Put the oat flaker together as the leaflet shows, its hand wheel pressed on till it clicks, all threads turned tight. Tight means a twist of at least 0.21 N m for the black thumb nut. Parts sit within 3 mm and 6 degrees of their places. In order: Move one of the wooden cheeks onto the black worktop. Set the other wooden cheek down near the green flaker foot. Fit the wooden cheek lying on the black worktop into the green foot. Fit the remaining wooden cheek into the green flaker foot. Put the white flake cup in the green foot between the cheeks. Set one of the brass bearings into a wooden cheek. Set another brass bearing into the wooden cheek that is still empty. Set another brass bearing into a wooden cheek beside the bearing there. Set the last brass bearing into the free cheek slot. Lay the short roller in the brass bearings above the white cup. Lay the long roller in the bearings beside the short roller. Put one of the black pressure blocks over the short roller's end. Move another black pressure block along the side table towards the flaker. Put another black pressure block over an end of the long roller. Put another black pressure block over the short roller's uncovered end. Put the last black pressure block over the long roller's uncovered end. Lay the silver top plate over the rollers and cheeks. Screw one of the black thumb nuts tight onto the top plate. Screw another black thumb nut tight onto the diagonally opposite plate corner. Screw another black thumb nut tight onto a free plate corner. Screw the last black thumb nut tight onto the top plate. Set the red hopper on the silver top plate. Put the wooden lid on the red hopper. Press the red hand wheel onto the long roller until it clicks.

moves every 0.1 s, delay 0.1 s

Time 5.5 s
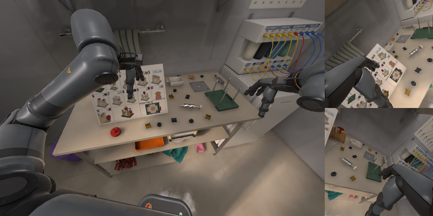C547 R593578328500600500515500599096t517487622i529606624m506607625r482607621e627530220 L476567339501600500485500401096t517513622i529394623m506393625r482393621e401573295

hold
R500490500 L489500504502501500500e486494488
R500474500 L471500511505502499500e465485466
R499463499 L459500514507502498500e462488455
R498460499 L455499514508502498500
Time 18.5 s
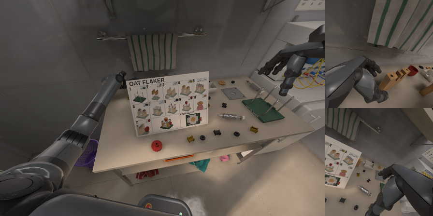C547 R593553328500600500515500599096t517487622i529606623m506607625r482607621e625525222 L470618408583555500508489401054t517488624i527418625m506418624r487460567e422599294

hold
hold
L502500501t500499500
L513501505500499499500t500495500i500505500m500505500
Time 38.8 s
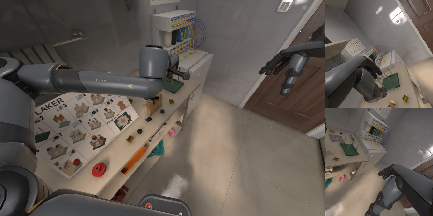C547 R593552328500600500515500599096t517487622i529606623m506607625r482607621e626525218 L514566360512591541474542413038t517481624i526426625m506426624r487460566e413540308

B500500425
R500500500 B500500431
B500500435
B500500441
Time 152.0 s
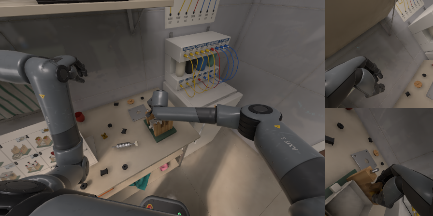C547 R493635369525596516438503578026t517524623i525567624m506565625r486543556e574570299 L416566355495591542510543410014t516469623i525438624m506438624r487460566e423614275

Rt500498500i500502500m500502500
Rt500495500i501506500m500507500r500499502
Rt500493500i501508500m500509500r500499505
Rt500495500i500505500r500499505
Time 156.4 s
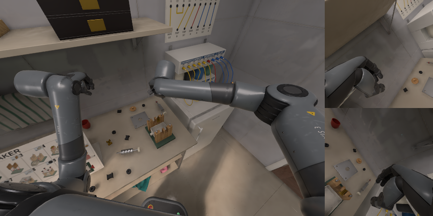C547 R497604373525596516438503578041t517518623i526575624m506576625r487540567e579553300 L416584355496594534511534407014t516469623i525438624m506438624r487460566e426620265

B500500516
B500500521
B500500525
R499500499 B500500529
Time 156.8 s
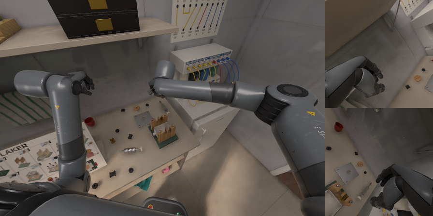C547 R497604373525596516438503578041t517518623i526575624m506576625r487540567e580553299 L416584355496594534511534407014t516469623i525438624m506438624r487460566e426620265

B500500533
R499500500 B500500537
L499500499 B500500542
R499499500 B500500546
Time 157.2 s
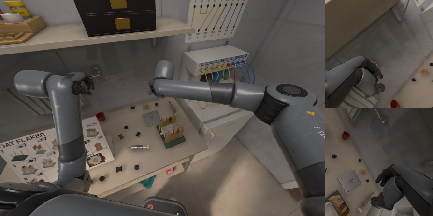C547 R497604373525596516438503578041t517518623i526575624m506576625r487540567e579553300 L416584355496594534511534407014t516469623i525438624m506438624r487460566e426620265

B500500550
R499499499 B500500554
L500499499500499500500 B500500558
B500500562
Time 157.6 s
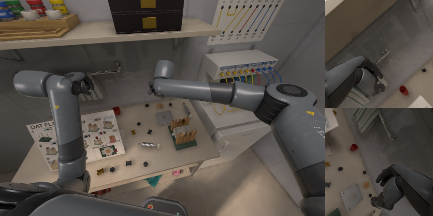C547 R497604373525596516438503578041t517518623i526575624m506576625r487540567e579553300 L416584355496594534511534407014t516469623i525438624m506438624r487460566e426620264

B500500565
L499500500 B500500568
B500500571
B500500575
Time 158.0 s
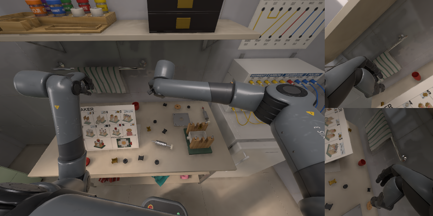C547 R497604373525596516438503578041t517518623i526575624m506576625r487540567e579553300 L416584355496594534511534407014t516469623i525438624m506438624r487460566e426620264

B500500577
R499500499 B500500579
B500500581
B500500584
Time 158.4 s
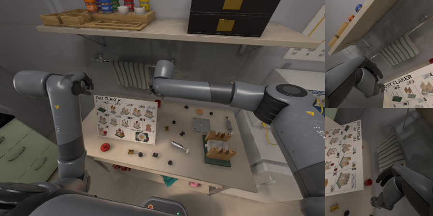C547 R497604373525596516438503578041t517518623i526575624m506576625r487540567e578553300 L416584355496594534511534407014t516469623i525438624m506438624r487460566e426620264

B500500585
B500500586
B500500587
B500500588
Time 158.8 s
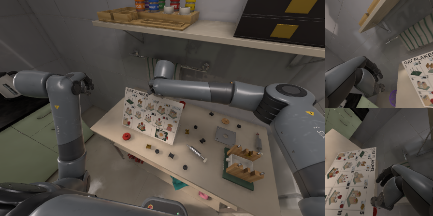C547 R497604373525596516438503578041t517518623i526575624m506576625r487540567e579553300 L416584355496594534511534407014t516469623i525438624m506438624r487460566e426620264

R500499500 B500500588
B500500589
B500500589
B500500589
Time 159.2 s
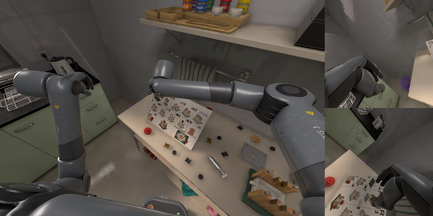C547 R497604373525596516438503578041t517518623i526575624m506576625r487540567e578553300 L416584355496594534511534407014t516469623i525438624m506438624r487460566e426620264

B500500588
B500500587
B500500586
B500500586
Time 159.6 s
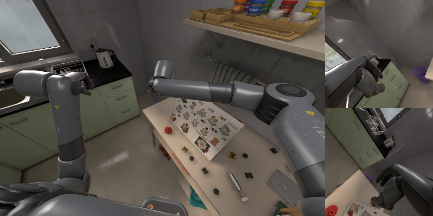C547 R497604373525596516438503578041t517518623i526575624m506576625r487540567e581553297 L416584355496594534511534407014t516469623i525438624m506438624r487460566e427620267

B500500583
B500500581
B500500579
B500500577
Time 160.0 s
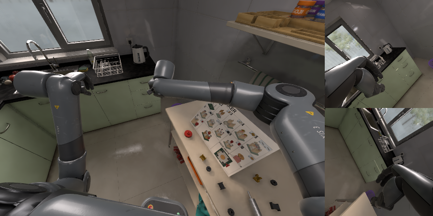C547 R497604373525596516438503578041t517518623i526575624m506576625r487540567e579553300 L416584355496594534511534407014t516469623i525438624m506438624r487460566e426620264

B500500574
B500500571
B500500569
B500500566
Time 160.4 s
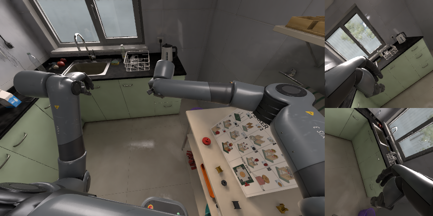C547 R497604373525596516438503578041t517518623i526575624m506576625r487540567e578553300 L416584355496594534511534407014t516469623i525438624m506438624r487460566e426620264

R501500499 B500500561
B500500558
B500500554
B500500551
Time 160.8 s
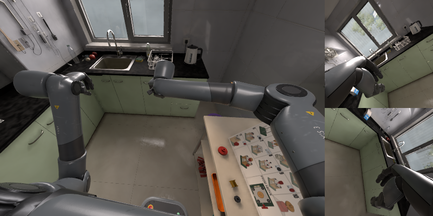C547 R497604373525596516438503578041t517518623i526575624m506576625r487540567e579553300 L416584355496594534511534407014t516469623i525438624m506438624r487460566e426620265

L501500500 B500500547
B500500542
R501499500 B500500537
B500500533
